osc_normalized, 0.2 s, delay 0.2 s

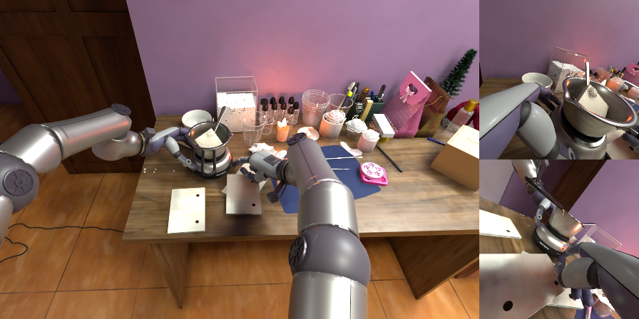R 743 -52 8, 18 25 -95, 58 75 31, 0, tips 36 86 104, 29 124 133, 6 28 84, -11 25 77. L 770 134 47, 10 -77 -64, -99 -13 0, 93, tips 17 3 137, 28 -107 138, 6 -106 138, -16 -102 134. Camera 215 -134 634, 68 16 -71, 25 -97 2

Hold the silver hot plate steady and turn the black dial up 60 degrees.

[0.000, 0.004, -0.018, 0.000, 0.000, 0.000, 1.00, 0.000, 0.000, 0.000, 0.000, 0.006, -0.005, 0.000, 0.000, 0.000, 0.000, 0.000, 0.000, 0.000, 0.000, 0.000, 0.000, 0.000, 0.000, -0.48, 0.000, 0.000, 0.000, 0.000, 0.000, 0.000, 0.000, 0.000, 0.000, 0.000, 0.000, 0.000]
